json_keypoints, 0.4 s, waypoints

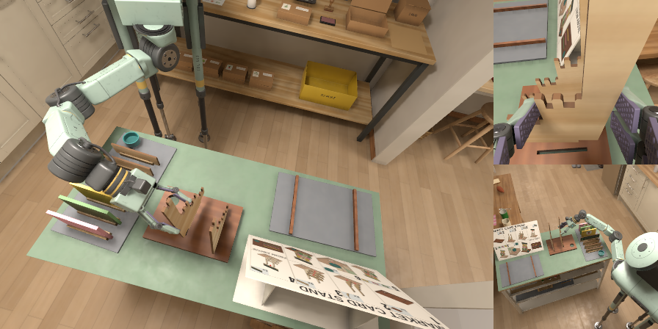R 867 54 181, 33 72 -61, 89 -46 -5, 69. Base. Camera 1077 134 762, -49 17 -85, 16 98 10
{"arm": {"points": [827.2, -31.6, 255.1, 827.5, 74.7, 183.7, 906.8, 33.8, 178.9]}, "base": [0.0, 0.0, 0.000]}

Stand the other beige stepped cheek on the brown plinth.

{"arm": {"points": [831.4, -42.7, 235.7, 836.2, 58.9, 161.6, 904.9, 27.7, 161.8]}, "base": [-0.1, 0.1, 0.000]}
